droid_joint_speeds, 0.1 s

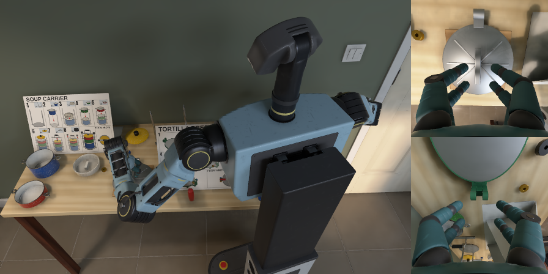R joints 30 54 -57 117 57 -75 -106, 389 -169 121, 8 20 -98, -93 36 0, 56, tips 19 -36 130, 19 36 131, -19 36 131, -19 -36 131. L joints -8 44 10 93 49 -80 69, 416 465 89, 20 -6 -98, -26 -97 0, 37, tips 19 27 131, 19 -27 131, -19 -27 131, -19 27 131. Torso joints 829. Base. Camera -436 334 1080, 68 -18 -71, -29 -96 -4

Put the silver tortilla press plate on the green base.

[0.00, 0.00, 0.00, 0.00, 0.00, 0.00, 0.00, 0.50, 0.000, 0.000, 0.000, 0.000, 0.000, 0.000, 0.000, 0.000, 0.000, 0.000, 0.000, 0.000, 0.29, -0.14, -0.26, -0.42, -0.13, 0.21, -0.12, 0.66, 0.000, 0.000, 0.000, 0.000, 0.000, 0.000, 0.000, 0.000, 0.000, 0.000, 0.000, 0.000, 0.000, 0.000, 0.000, 0.00]
